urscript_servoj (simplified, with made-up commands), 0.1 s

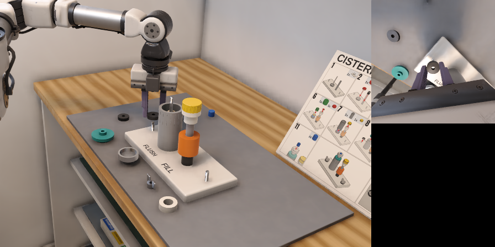R joints -73 98 87 118 81 89 80, 658 96 85, 0 0 -100, 81 -58 0, 30. Torso joints 597. Base. Camera 161 -782 595, 50 73 -47, 84 -53 7
servoj([-1.2676, 1.7148, 1.5168, 2.0596, 1.4184, 1.5469, 1.3978])
rq_move(185)
set_torso([0.597])
set_base([0.000, 0.000, 0.0000])

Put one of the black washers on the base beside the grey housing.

servoj([-1.2671, 1.7091, 1.5269, 2.0615, 1.4284, 1.5407, 1.3970])
rq_move(196)
set_base([0.000, 0.000, -0.0001])
